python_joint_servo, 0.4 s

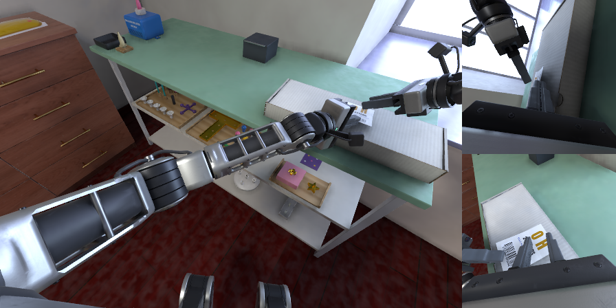R joints 64 62 -65 78 -72 47 -41, 597 -329 89, 57 51 -64, 66 -75 0, 29. L joints 50 -10 -65 64 -153 20 -69, 532 -268 76, 52 -82 -23, -23 13 -97, 0. Torso joints 318. Base. Camera 116 8 406, 63 7 -77, 10 -99 0
right.servo_j([1.121, 1.090, -1.137, 1.354, -1.251, 0.823, -0.715])
right.gripper.move(0.029)
left.servo_j([0.871, -0.180, -1.137, 1.112, -2.669, 0.344, -1.205])
left.gripper.move(0.000)
torso.move(0.318)
base.move(0.000, 0.000, 0.000)

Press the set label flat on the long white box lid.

right.servo_j([1.084, 1.049, -1.147, 1.326, -1.262, 0.775, -0.734])
left.servo_j([0.872, -0.180, -1.138, 1.109, -2.666, 0.343, -1.206])
